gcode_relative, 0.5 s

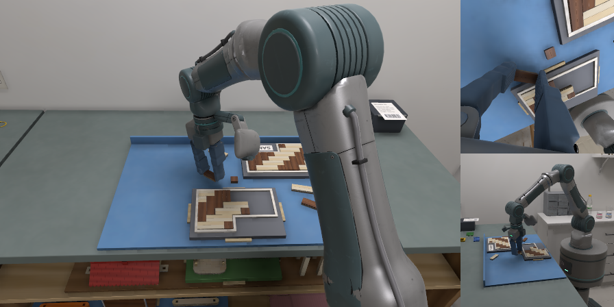R 549 71 54, -16 -13 -98, -79 -58 21, 39. Base. Camera -37 245 597, 75 -26 -61, -30 -95 4

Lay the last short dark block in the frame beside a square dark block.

G91 G1 X-84.8 Y-37.6 Z3.5 A0.1 B0.3 C-32.6 S36.9
